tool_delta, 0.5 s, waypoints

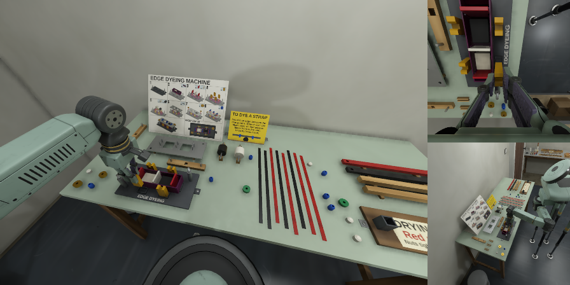R -274 431 287, -11 99 2, -20 0 -98, 15. Base. Camera 551, 0 70 72, 100 0 0

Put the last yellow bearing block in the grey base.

R506506524512495499485 B500500500
